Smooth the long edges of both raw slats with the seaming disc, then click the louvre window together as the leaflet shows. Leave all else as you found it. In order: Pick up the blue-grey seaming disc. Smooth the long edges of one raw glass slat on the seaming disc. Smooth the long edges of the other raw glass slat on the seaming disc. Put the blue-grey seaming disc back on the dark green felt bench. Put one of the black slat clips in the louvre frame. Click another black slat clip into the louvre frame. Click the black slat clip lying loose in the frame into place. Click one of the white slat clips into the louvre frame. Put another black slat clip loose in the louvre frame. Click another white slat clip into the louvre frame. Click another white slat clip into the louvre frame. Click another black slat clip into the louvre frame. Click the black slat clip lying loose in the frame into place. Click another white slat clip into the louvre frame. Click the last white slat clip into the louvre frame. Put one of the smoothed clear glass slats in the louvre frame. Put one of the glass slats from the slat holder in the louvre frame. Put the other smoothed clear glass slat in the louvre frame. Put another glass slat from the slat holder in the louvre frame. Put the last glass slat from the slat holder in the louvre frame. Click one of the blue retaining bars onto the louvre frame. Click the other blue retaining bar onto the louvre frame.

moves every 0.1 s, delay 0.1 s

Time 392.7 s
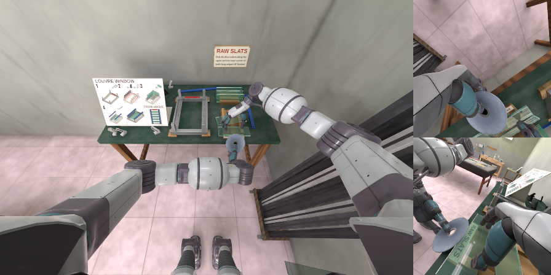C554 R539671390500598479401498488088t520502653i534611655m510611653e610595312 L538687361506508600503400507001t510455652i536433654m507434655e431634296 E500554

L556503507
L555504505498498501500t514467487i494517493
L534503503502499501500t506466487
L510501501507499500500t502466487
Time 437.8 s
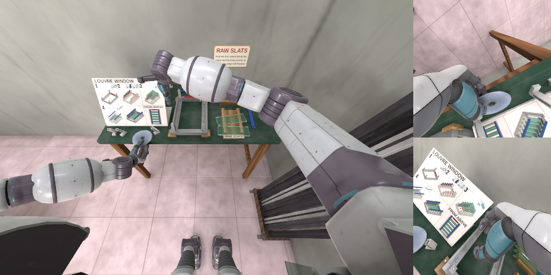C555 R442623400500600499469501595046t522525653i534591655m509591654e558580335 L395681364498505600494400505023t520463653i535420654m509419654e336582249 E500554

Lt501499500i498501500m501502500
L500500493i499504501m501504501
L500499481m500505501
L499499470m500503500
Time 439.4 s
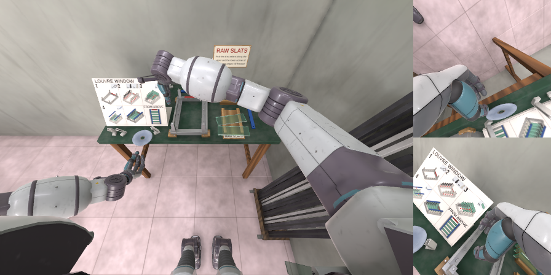C555 R442624401500600499469501595046t522525653i534591655m509591654e558580335 L395681342498505600494400505022t521463653i533421655m509421654e332577239 E500554

hold
hold
R500482500 L502487499498496500500
R500463500 L505475498496491500500
R500450500 L507472499495486499500
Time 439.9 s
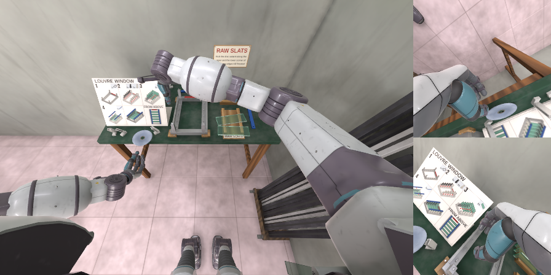C555 R442619400500600499469501595046t522525653i534591655m509591654e558577336 L396678341495506600494400506022t521463653i533421655m509421654e331575239 E500554

R500454499e498476508 L508482497493483499500
R500455500e498475508 L508487497493481499500
R500456501e497476507 L508488498492481499500
R500471500e498484504 L508487499493481498500
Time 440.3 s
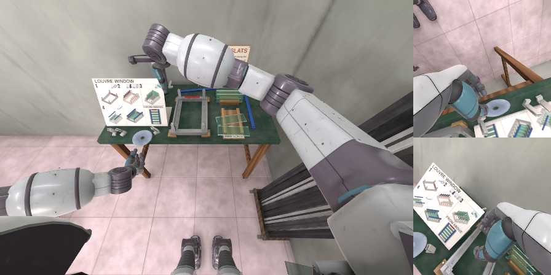C555 R442600400500600500469500595046t522525653i534591655m509591654e557567339 L398671340473516595490401514022t521463653i533421655m509421654e333578245 E500554

L509487498493480497500
L509488498493480497500
L510487499493480497500
R500499501 L509487499493480496500
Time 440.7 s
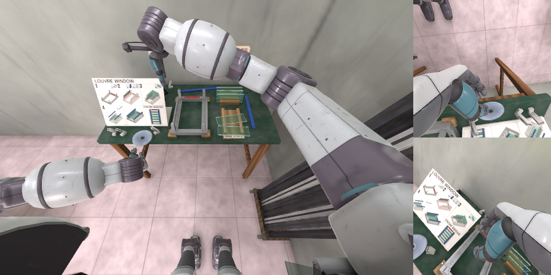C555 R442595400500600499469501595046t522525653i534591655m509591654e557566339 L400666338453525584482403519022t521463653i533421655m509421654e336582250 E500554

L509488499493480496500
L508488499494480495500
L508488499495480495500
L507487499495480495500
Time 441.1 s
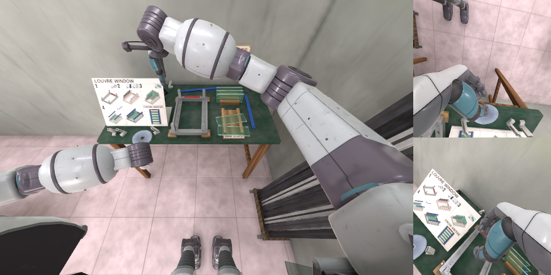C555 R442595400500600499469501595046t522525653i534591655m509591654e557566339 L403661336433537564469407521022t521463653i533421655m509421654e341588259 E500554

L508488499495481494500
L507488499495481494500e508504515
L507488499496481494500e508503514
L507488499496480493500
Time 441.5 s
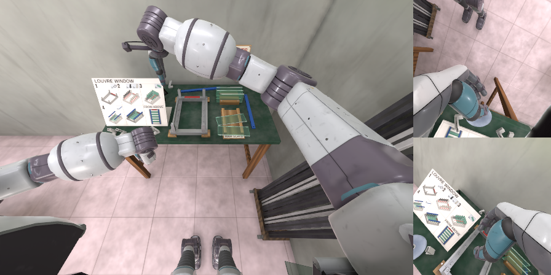C555 R442595400500600499469501595046t522525653i534591655m509591654e557566339 L406657335422547542456412518022t521463653i533421655m509421654e345590265 E500554

L507489499496480493500
L506489499497481493500
L505488499498481493500
L505488499499481492500
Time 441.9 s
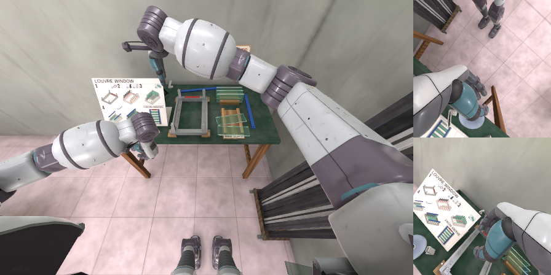C555 R442595400500600499469501595046t522525653i534591655m509591654e557566339 L408652333419556518444418508022t521463653i533421655m509421654e347592268 E500554

L505489499499481492500
L505489498499482492500
L505488498500482492500
L505488498500481493500
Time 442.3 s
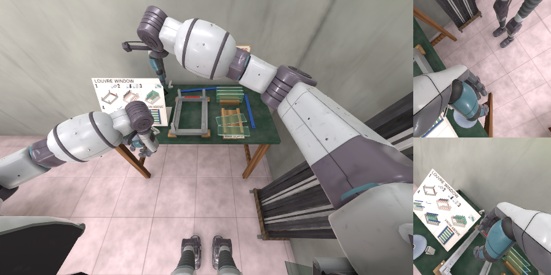C555 R442595400500600499469501595046t522525653i534591655m509591654e557566339 L411648332425566497435425493022t521463653i533421655m509421654e346591267 E500554

L505489498501481493500
L504489498501481492500
L504489498502482492500
L504489498502482493500
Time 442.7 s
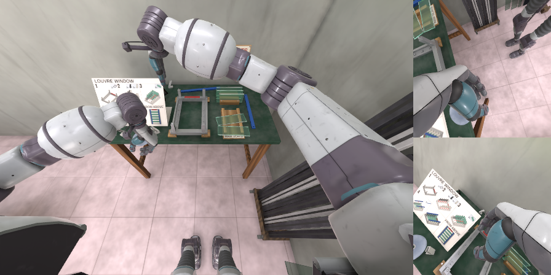C555 R442595400500600499469501595046t522525653i534591655m509591654e557566339 L413644330436573479432432473022t521463653i533421655m509421654e345590265 E500554

L504489497503481493500
L504488497504481493500
L503488496504482493500
L504489496504482493500
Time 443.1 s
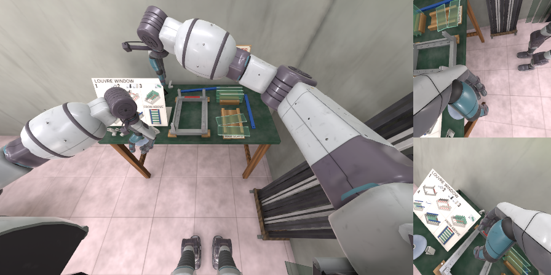C555 R442595400500600499469501595046t522525653i534591655m509591654e557566339 L416639328450580468435441452022t521463653i533421655m509421654e341588260 E500554

L504489496505481493500
L504489496505481494500
L504488496505482494500
L504488495506482495500
